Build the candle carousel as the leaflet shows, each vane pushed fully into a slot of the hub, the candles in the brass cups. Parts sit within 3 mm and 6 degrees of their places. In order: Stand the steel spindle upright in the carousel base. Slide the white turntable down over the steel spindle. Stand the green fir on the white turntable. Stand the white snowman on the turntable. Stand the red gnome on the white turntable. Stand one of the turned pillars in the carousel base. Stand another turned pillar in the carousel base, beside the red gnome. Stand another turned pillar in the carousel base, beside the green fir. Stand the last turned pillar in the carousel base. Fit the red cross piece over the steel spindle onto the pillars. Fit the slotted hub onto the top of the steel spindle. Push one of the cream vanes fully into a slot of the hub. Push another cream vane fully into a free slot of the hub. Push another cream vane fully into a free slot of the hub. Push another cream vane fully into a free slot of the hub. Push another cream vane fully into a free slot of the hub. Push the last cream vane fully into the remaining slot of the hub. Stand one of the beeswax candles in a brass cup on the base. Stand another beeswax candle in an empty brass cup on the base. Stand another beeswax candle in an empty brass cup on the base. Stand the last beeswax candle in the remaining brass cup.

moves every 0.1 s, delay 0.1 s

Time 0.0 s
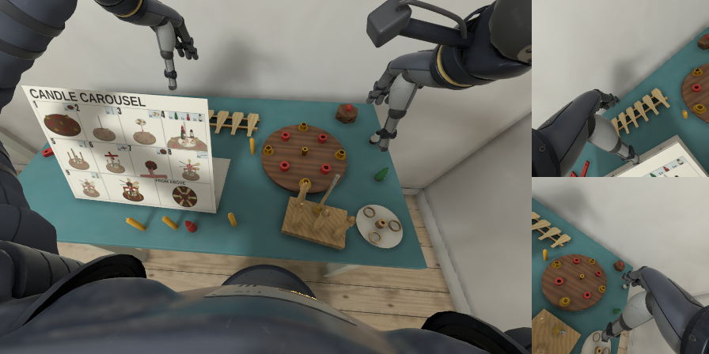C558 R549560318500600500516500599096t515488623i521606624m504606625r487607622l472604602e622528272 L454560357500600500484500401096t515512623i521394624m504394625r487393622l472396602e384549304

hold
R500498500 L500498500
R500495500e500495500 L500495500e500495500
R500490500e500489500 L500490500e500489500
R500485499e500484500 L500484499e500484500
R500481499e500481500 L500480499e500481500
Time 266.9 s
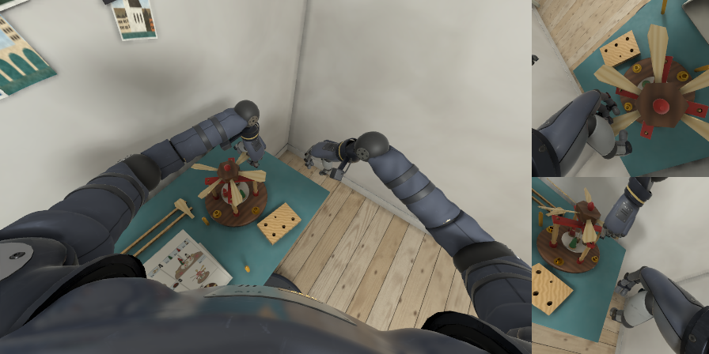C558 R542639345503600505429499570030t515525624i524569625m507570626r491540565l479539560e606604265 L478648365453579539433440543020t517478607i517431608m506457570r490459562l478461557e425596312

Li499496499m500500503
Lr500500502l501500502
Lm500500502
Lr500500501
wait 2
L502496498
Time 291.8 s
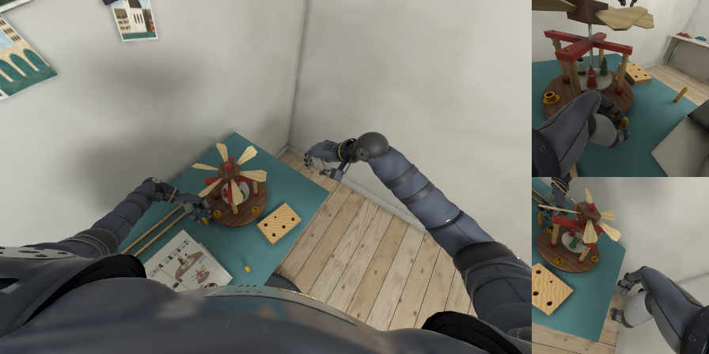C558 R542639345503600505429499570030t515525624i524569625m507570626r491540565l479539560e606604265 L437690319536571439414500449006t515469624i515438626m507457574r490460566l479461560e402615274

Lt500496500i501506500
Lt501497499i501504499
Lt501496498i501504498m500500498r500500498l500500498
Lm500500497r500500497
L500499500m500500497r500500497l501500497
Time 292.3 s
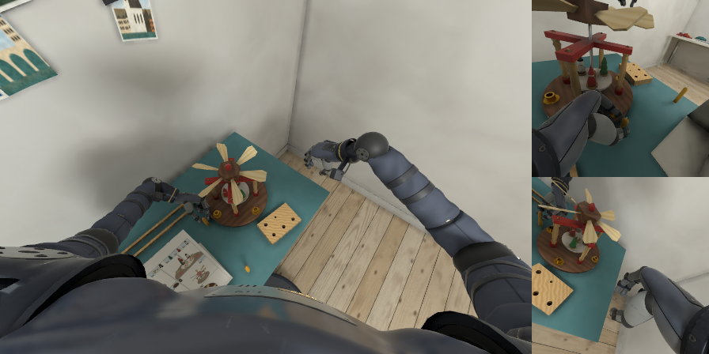C558 R542639345503600505429499570030t515525624i524569625m507570626r491540565l479539560e606604265 L437690319536571439414500449003t515467624i516441626m507457574r490460566l479461559e402615274

L500497500t500496499m500500497r500500497
L500494500
L500490499m500500498r500499498l500499498
L500487500
L500488500
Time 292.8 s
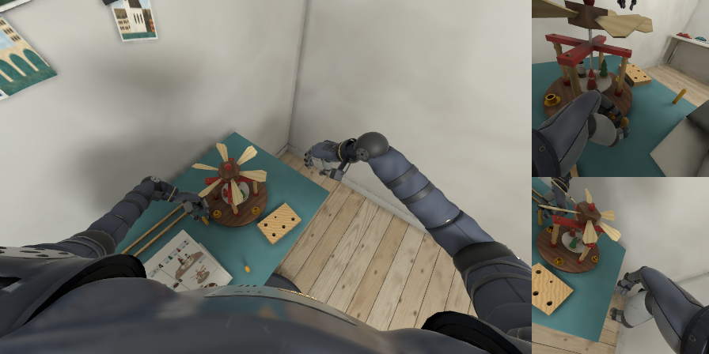C558 R542639345503600505429499570030t515525624i524569625m507570626r491540565l479539560e606604265 L437687319536571439414500449003t515466624i516441625m507456569r490460561l479461556e400615272

L500492500
L500496500
hold
hold
L498498504500498500500
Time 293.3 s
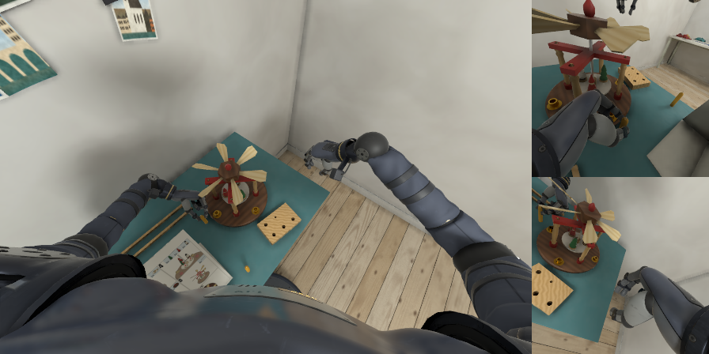C558 R542639345503600505429499570030t515525624i524569625m507570626r491540565l479539560e606604265 L437684319536571439414500449003t515466624i516441625m507456569r490459561l479460555e398614270

L495495509500496500500
L489491517500493500500
L485489525500490500500
L484488531500486500500
L486488533500483501500
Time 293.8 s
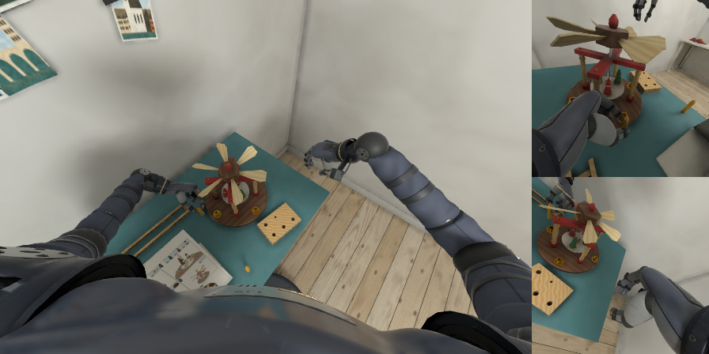C558 R542639345503600505429499570030t515525624i524569625m507570626r491540565l479539560e606604265 L432679329544571444421500438003t515466624i516441625m507456569r490459561l479460555e397612273

L490490532499482501500
L494492530499481500500
L496494529500481500500
L497494528500482501500
L498494528500482501500
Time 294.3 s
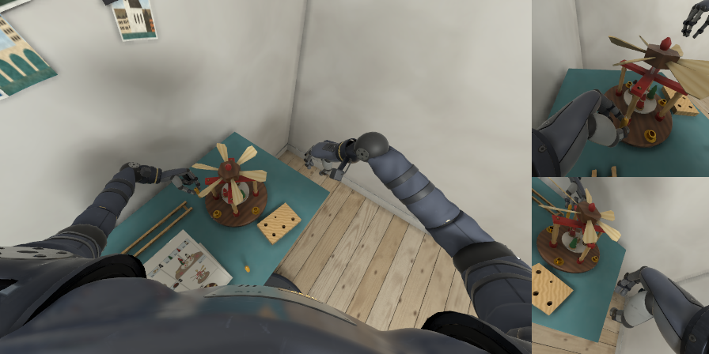C558 R542639345503600505429499570030t515525624i524569625m507570626r491540565l479539560e606604265 L428675346560570461447498415003t515466624i516441625m507456569r490459561l479460555e397611275

L500495528500482500500
L507497529500482500500
L516498530500483501500
L524500527500487501500e508505503
L527502522501491500500
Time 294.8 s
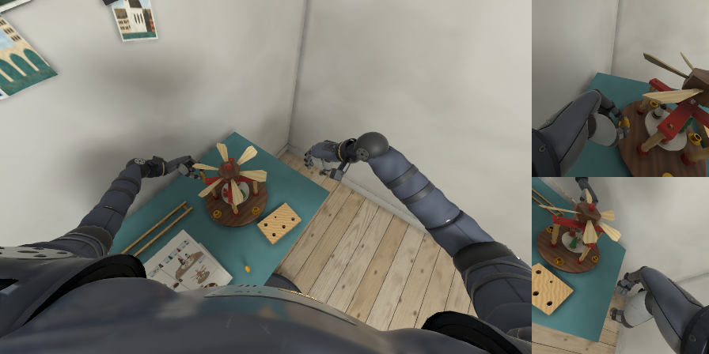C558 R542639345503600505429499570030t515525624i524569625m507570626r491540565l479539560e606604265 L433673363568571482477497403003t515466624i516441625m507456569r490459561l479460555e400613275

L523507514501495500500
L515512507
L509513502500499500500
L505511499
L502506499
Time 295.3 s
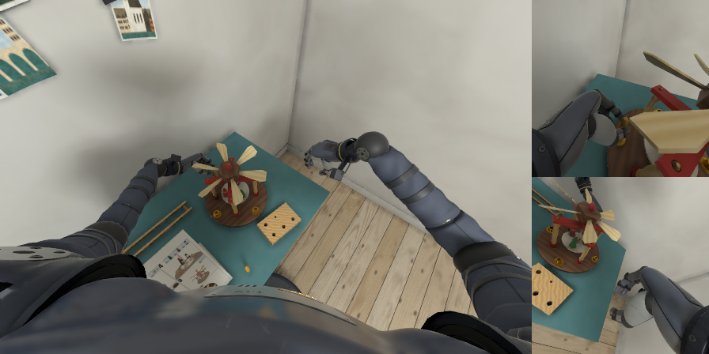C558 R542639345503600505429499570030t515525624i524569625m507570626r491540565l479539560e606604265 L442678369570570487483498401003t515466624i516441625m507456569r490459561l479460555e406615278

hold
hold
hold
L500501499500500501500
hold
L500501500
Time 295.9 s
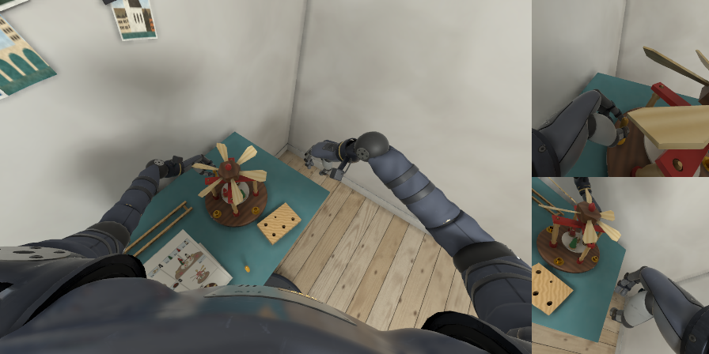C558 R542639345503600505429499570030t515525624i524569625m507570626r491540565l479539560e606604265 L442679368569571487484498401003t515466624i516441625m507456569r490459561l479460555e407616278

L500502500
L500504500
L500504500
hold
hold
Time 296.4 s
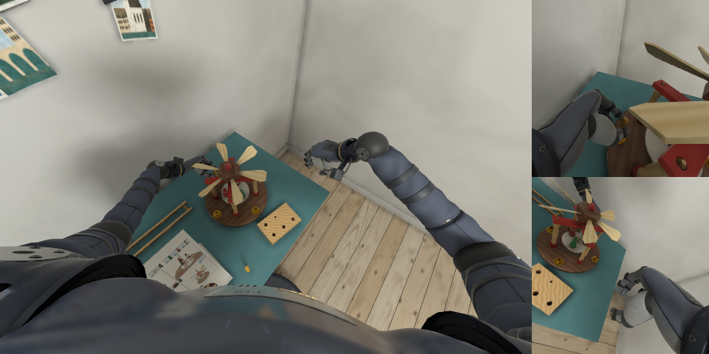C558 R542639345503600505429499570030t515525624i524569625m507570626r491540565l479539560e606604265 L442680368569571487484498401003t515466624i516441625m507456569r490459561l479460555e408616279

L500500500
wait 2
L500503500
L500507500t501496499m500500499
L500508500
L500507500501500500500
L500505499
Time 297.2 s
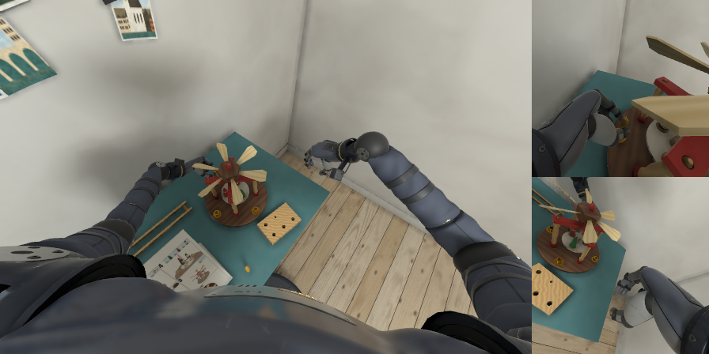C558 R542639345503600505429499570030t515525624i524569625m507570626r491540565l479539560e606604265 L442683369569571487484498401003t515466624i516441625m507456568r490459561l479460555e409616280

hold
L500501499
hold
Lt500497499i500502499
Lt500499500i500501500
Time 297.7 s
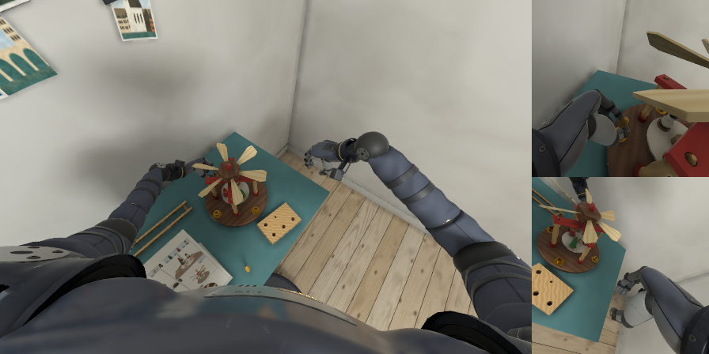C558 R542639345503600505429499570030t515525624i524569625m507570626r491540565l479539560e606604265 L442684369569571488484499401003t516466624i516441625m507456568r490459561l479460555e410617280

Lt500501500i500499500
Lt500502500i500498500
Lt500504500i500497500
Lt500505500i500496500
Lt499505500i499493500m500500502r500500502l500500502
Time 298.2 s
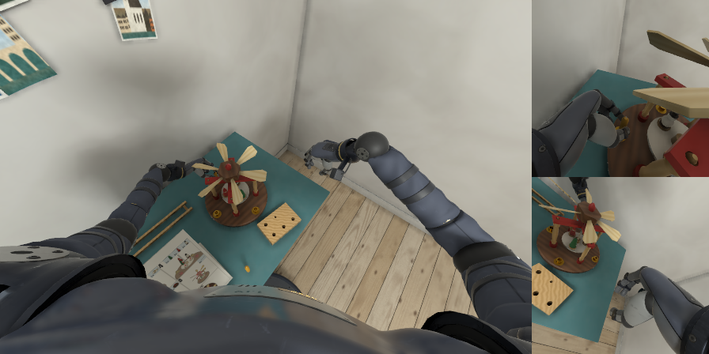C558 R542639345503600505429499570030t515525624i524569625m507570626r491540565l479539560e606604265 L442684368569571487483499401006t516469624i516439625m507456568r490459561l479460555e410617280

Lt499504500m500501503
Li499496500m500501504r500500503
Lm500500502l500500502
Lm500500502r500500502
Lm499499502r500500502
Ll500500501
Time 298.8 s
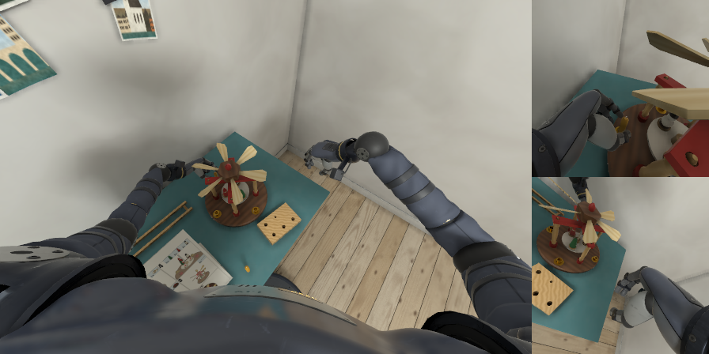C558 R542639345503600505429499570030t515525624i524569625m507570626r491540565l479539560e606604265 L442684368569571488484499401015t515474624i515432625m507457573r490459565l478460558e410617280

Lr500501501
hold
R500499500 L499499500m500500501l501501501
R500496500 L496496501
R500491499 L492492501
R499483499 L486486502
R499475498 L481481502
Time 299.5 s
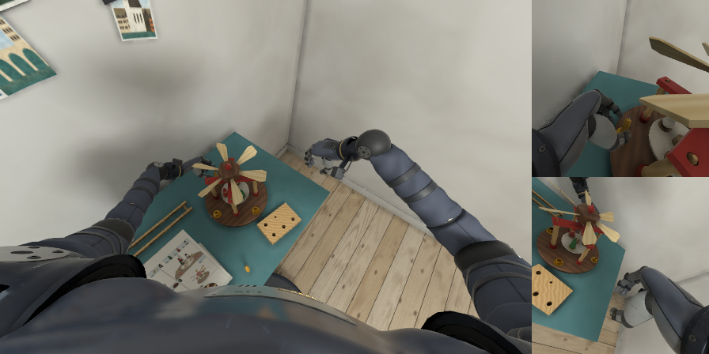C558 R542636345503600505429499570030t515525624i524569625m507570626r491540565l479539560e606603265 L440682369569571488484499401015t515474624i515432625m506457574r490460566l479461560e409616280

R499467498 L477477498
R499462498 L475475492
R498465498 L474469487
R499471498 L476462483
R499480499 L483456480e466482471
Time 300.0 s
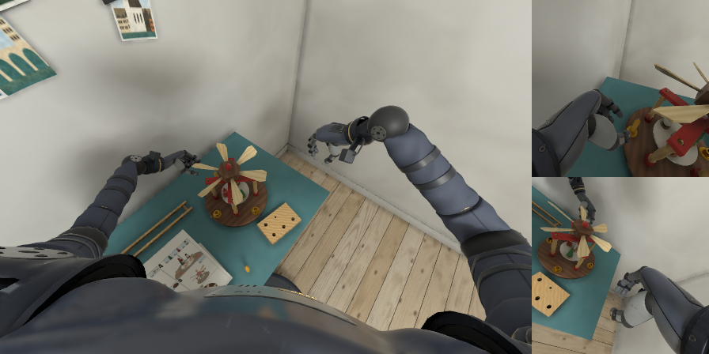C558 R541618344503600505429499570030t515525624i524569625m507570626r491540565l479539560e608598270 L427667365569572488484499401015t515474624i515432625m506457574r490460566l479461560e398612274

R500488500 L491453478
R500495499 L497452477
L500453477
R500500500 L502453476
L505454476
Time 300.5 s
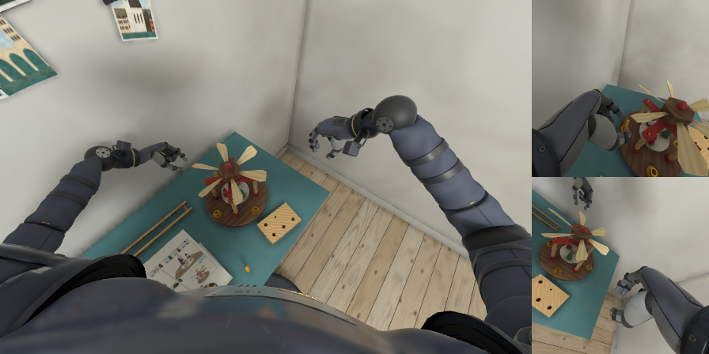C558 R541614344503600505429499570030t515525624i524569625m507570626r491540565l479539560e608596272 L423641353569572488484499401015t515474624i515432625m506457574r490460566l479461560e380601258

L508455475
L509457475
L510463478
L509470482
L506479488e496491491
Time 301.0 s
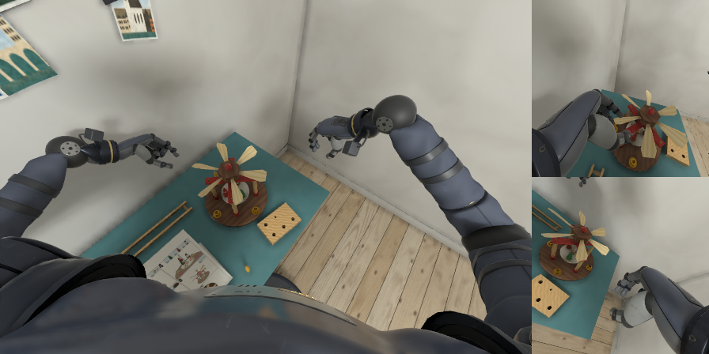C558 R541614344503600505429499570030t515525624i524569625m507570626r491540565l479539560e608596272 L428619340569572488484499401015t515474624i515432625m506457574r490460566l479461560e371588246

L503487493e497494495
L501494497
hold
hold
hold
B500500503
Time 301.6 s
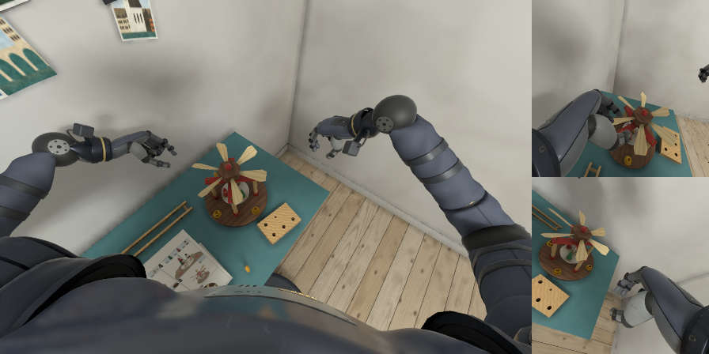C558 R541614344503600505429499570030t515525624i524569625m507570626r491540565l479539560e608596272 L429614337569571487484499401015t515474624i515432625m506457574r490460566l479461560e370585243

B500500511
L500500500 B500500524
L499500500 B500500537
R498500500 L498500499 B500500548
B500500556
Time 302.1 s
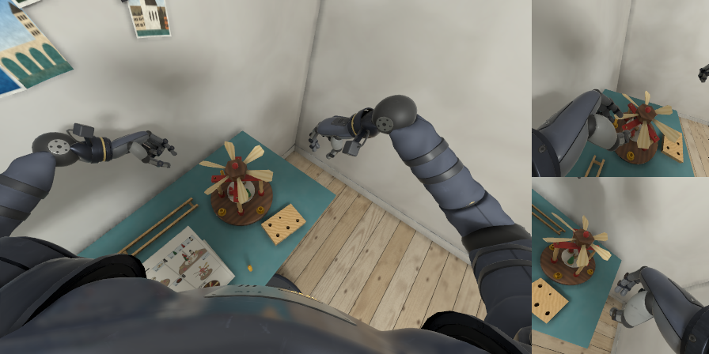C558 R541614344503600505429499570030t515525624i524569625m507570626r491540565l479539560e608596272 L429614337569571487483498401015t515474624i515432625m506457574r490460566l479461560e369585243

R498499500 L499500499 B500500564
B500500570
B500500575
B500500576
L499500499500499500500 B500500576
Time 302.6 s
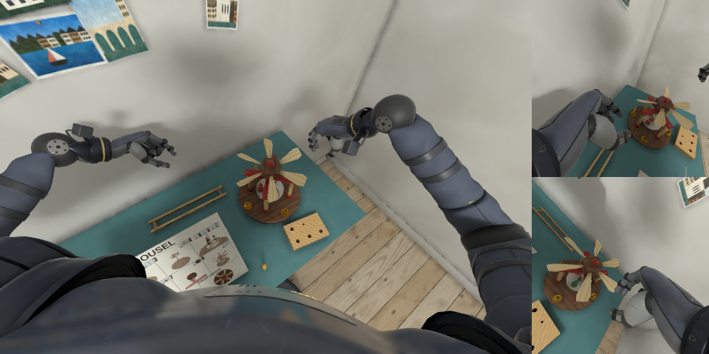C558 R541614344503600505429499570030t515525624i524569625m507570626r491540565l479539560e608596273 L429614337569571487483499401015t515474624i515432625m506457574r490460566l479461560e370585242

B499500573
B499500569
B500500563
L501500500 B500500555
B500500544
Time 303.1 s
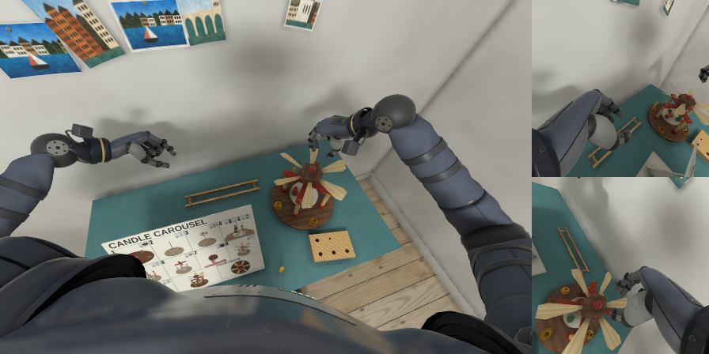C558 R541614344504600505429499570030t515525624i524569625m507570626r491540565l479539560e608596273 L429614337569571488484499401015t515474624i515432625m506457574r490460566l479461560e370586242

L502500501 B500500533
R502500499 B500500521
L502499500500501500500 B500500509
hold
hold
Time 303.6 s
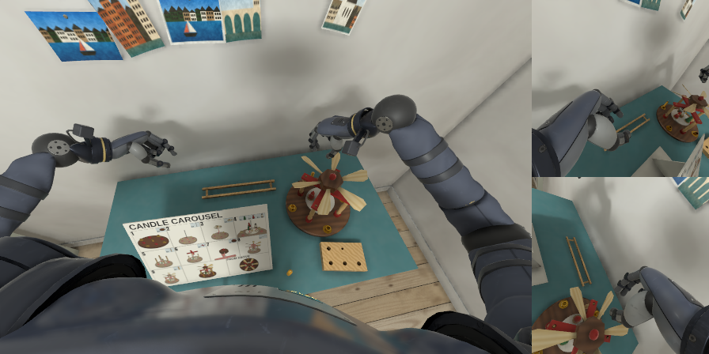C558 R541614344504600505429499570030t515525624i524569625m507570626r491540565l479539560e608596272 L429614337569571488484499401015t515474624i515432625m506457574r490460566l479461560e370586242

R501500500
R500500500
hold
L500500500
hold
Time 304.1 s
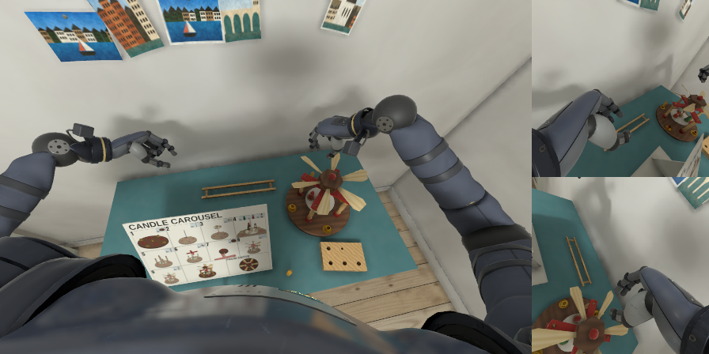C558 R541614344503600505429499570030t515525624i524569625m507570626r491540565l479539560e608596272 L429614337569571487484499401015t515474624i515432625m506457574r490460566l479461560e370585243

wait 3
Rt500497500i500505501m499497498
Rt500486502i498516503m498484488
Rt500474501i496528501m499478472
Rt501471499i496529497m501479457
Rt501477497i494519496
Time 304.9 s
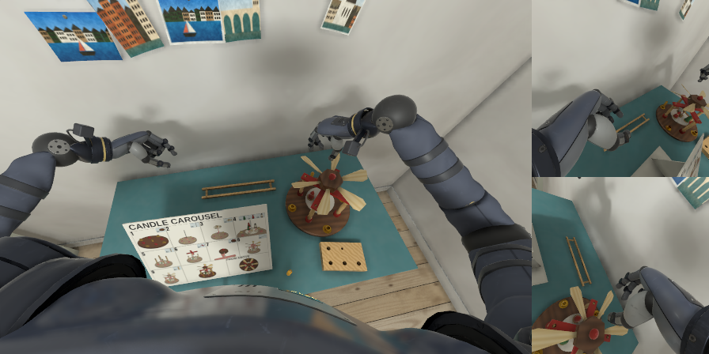C558 R541614344503600505429499570044t514511626i522586628m505553611r491540565l479539560e608596272 L429614337569571487484499401015t515474624i515432625m506457574r490460566l479461560e370585243

Ri495509497m501497482
Rm500499494
Rm500501495
Rt500507501i500497501m500501497
R500501496499500501500t500516501i500489502
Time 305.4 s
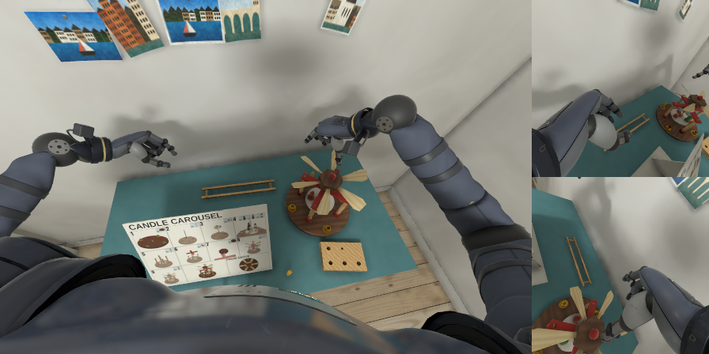C558 R541614344503600505429499570071t516488623i515606624m506543576r491540565l479539560e608596272 L429614337569571487484499401015t515474624i515432625m506457574r490460566l479461560e370585243

R499502490498501503500t500515501i500489502
R497503481495501505500t500512500i500487500
R497505473493502508500t500512500i500490500
R497507464491503510500t500514500i500490500
R497509457489503512500t500513500i500489500
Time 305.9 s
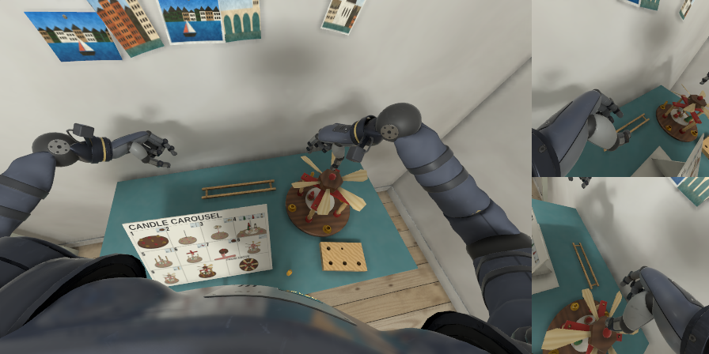C558 R540615336496600498430498572043t516508625i515588626m506544574r491540565l479539560e610598267 L429614337569571487484499401015t515474624i515432625m506457574r490460566l479461560e370585243

R497511455488503513500t500510500i500489500
R496513455488503514500t500508500i500489500
R496517455488503514500t500499500i500497500
R495521455488503513500t500512497i501486497m500500498r499500499l500500499
R495526456488503512500t500500499i500497500m499500500r500500501l500499500
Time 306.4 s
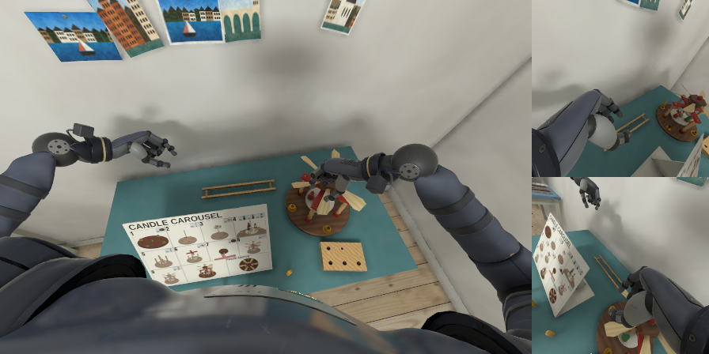C558 R537622311471593478435497576020t515523625i515573626m506544574r491540565l479539560e617601246 L429614337569571487483499401015t515474624i515432625m506457574r490460566l479461560e370585243

R495530459489502512500t500512497i501487497m500500499r500500499l500500499
R494535462491502511500t499497501i499502501m500500501r500500501l500500501
R493539466492502509500t500505500i500495499m500500499r500500499l500500499
R493543470493502508500t500495502i499505502m500500501r500500501l500500501
R494546475494502507500i499503501
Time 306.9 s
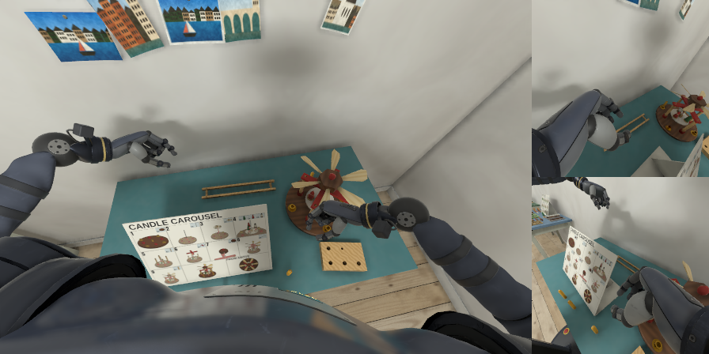C558 R532639288451580464439499579010t515529623i516565625m506543574r490540565l479539559e620601224 L429614337569571487484499401015t515474624i515432625m506457574r490460566l479461560e370585243

R494548479495501505500
R493549483497501504500
R493550487498501502500
R494549490498500501500
R495544494
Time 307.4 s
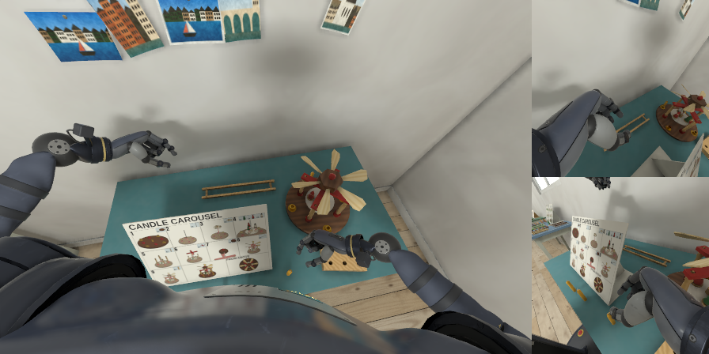C558 R528665277443571459441500581015t515526625i515568626m506543574r490540566l479539560e612608215 L429614337569571487484499401015t515474624i515432625m506457574r490460566l479461560e370585243

R495537496
R497526498
R499515499
R500507500
hold
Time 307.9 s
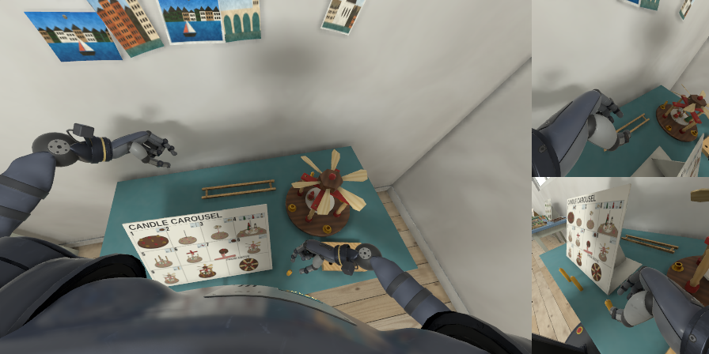C558 R526682275443570458441500581015t515526625i515568626m506543574r490540566l479539560e604615215 L429614337569571487484499401015t515474624i515432625m506457574r490460566l479461560e370585243

hold
hold
R497503498
R494507495
R491511493
